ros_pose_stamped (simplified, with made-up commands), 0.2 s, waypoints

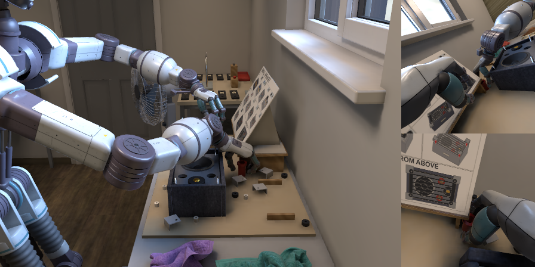R 786 186 899, 6 33 -94, 99 -17 1, 46, tips 21 25 153, 34 90 155, 9 91 155. L 686 353 1037, 31 -36 -88, -58 67 -47, 23, tips 22 -37 153, 33 -80 155, 9 -80 155. Base. Camera 657 -1186 1588, -2 93 -37, 100 1 -3
right_pose: {position: {x: 0.7856, y: 0.1865, z: 0.8991}, orientation: {x: -0.754, y: -0.634, z: -0.132, w: 0.108}}
right_gripper: {position: 0.0457}
right_thumb: {thumb_x: 0.0213, thumb_y: 0.0247, thumb_z: 0.1533}
right_index: {index_x: 0.0337, index_y: 0.0905, index_z: 0.1548}
right_middle: {middle_x: 0.0091, middle_y: 0.0911, middle_z: 0.1546}
left_pose: {position: {x: 0.6859, y: 0.3528, z: 1.0369}, orientation: {x: -0.338, y: 0.910, z: -0.227, w: 0.084}}
left_gripper: {position: 0.0226}
left_thumb: {thumb_x: 0.0217, thumb_y: -0.0367, thumb_z: 0.1531}
left_index: {index_x: 0.0333, index_y: -0.0797, index_z: 0.1548}
left_middle: {middle_x: 0.0092, middle_y: -0.0797, middle_z: 0.1549}
base: {forward: 0.0000, left: 0.0000, turn_left: 0.000}

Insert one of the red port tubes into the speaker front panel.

right_pose: {position: {x: 0.7858, y: 0.1866, z: 0.8993}, orientation: {x: -0.754, y: -0.634, z: -0.133, w: 0.107}}
right_gripper: {position: 0.0405}
right_thumb: {thumb_x: 0.0213, thumb_y: 0.0287, thumb_z: 0.1533}
right_index: {index_x: 0.0337, index_y: 0.0865, index_z: 0.1548}
right_middle: {middle_x: 0.0091, middle_y: 0.0871, middle_z: 0.1546}
left_pose: {position: {x: 0.6861, y: 0.3529, z: 1.0368}, orientation: {x: -0.338, y: 0.910, z: -0.227, w: 0.084}}
left_gripper: {position: 0.0227}
left_thumb: {thumb_x: 0.0217, thumb_y: -0.0367, thumb_z: 0.1529}
left_index: {index_x: 0.0334, index_y: -0.0800, index_z: 0.1549}
left_middle: {middle_x: 0.0092, middle_y: -0.0796, middle_z: 0.1549}
base: {forward: 0.0000, left: 0.0001, turn_left: 0.000}
